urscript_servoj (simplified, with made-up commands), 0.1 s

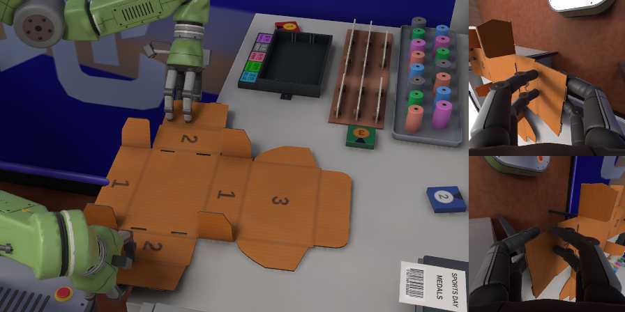R joints 21 -3 43 60 157 145 20, 482 -208 13, -2 57 -82, -2 82 57, 16, tips 18 -18 145, 18 14 145, -18 18 145, -18 -11 145. L joints 20 -6 42 69 94 -145 -38, 477 193 26, 2 -57 -82, -3 82 -57, 26, tips 18 20 147, 18 -22 147, -18 -21 147, -18 10 147. Torso joints 690. Base. Camera 817 -840 805, -17 75 -63, 98 21 -1
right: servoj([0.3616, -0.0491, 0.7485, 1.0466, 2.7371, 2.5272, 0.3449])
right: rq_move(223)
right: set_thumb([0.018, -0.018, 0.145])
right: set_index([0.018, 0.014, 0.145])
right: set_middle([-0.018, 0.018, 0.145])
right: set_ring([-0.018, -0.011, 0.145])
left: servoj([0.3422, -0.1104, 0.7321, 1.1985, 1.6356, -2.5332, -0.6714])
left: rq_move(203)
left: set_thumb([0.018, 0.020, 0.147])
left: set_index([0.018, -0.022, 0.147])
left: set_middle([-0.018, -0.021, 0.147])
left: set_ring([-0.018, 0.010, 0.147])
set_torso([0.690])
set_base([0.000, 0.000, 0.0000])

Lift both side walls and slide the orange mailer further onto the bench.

right: servoj([0.3534, -0.0655, 0.7901, 1.0553, 2.7034, 2.5800, 0.3293])
right: rq_move(255)
right: set_thumb([0.018, 0.011, 0.129])
right: set_index([0.018, -0.026, 0.119])
right: set_middle([-0.018, -0.022, 0.120])
right: set_ring([-0.018, 0.027, 0.118])
left: servoj([0.2914, -0.1454, 0.8140, 1.2122, 1.6297, -2.5897, -0.5763])
left: rq_move(255)
left: set_thumb([0.018, 0.001, 0.139])
left: set_index([0.018, 0.004, 0.136])
left: set_middle([-0.018, 0.005, 0.136])
left: set_ring([-0.018, -0.013, 0.134])
set_base([0.000, 0.000, 0.0001])
